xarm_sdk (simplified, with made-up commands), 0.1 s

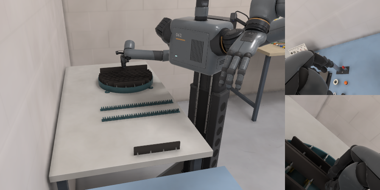R -1 -683 95, -3 -8 -100, -45 -89 8, 0, tips 17 39 123, 24 54 125, 6 53 124, -14 43 57. L 469 415 454, 1 1 -100, -100 -9 -1, 96, tips 17 13 122, 29 -106 123, 6 -107 125, -18 -107 121. Base. Camera 1126 717 725, -62 -65 -44, -73 69 0
right.set_servo_cartesian([-1.1, -683.3, 95.4, 175.5, -0.7, -26.8])
right.set_gripper_position(0)
right.move_thumb(17.4, 39.3, 122.7)
right.move_index(24.1, 54.2, 124.7)
right.move_middle(5.6, 53.3, 123.8)
right.move_ring(-13.6, 43.0, 56.6)
left.set_servo_cartesian([469.3, 414.7, 454.2, -179.7, 0.3, -85.0])
left.set_gripper_position(850)
left.move_thumb(16.9, 12.7, 122.0)
left.move_index(29.1, -106.0, 123.5)
left.move_middle(5.6, -106.9, 124.6)
left.move_ring(-18.0, -107.0, 121.0)
base.move(0.0, 0.0, 0.0)

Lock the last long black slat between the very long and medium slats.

right.set_servo_cartesian([-0.3, -682.6, 91.5, 175.5, -0.7, -26.8])
right.move_thumb(21.2, 63.8, 111.2)
right.move_index(23.1, 39.1, 117.9)
right.move_middle(5.6, 41.7, 117.1)
right.move_ring(-13.4, 42.6, 56.6)
left.set_servo_cartesian([469.5, 415.4, 453.8, -179.7, 0.3, -85.0])
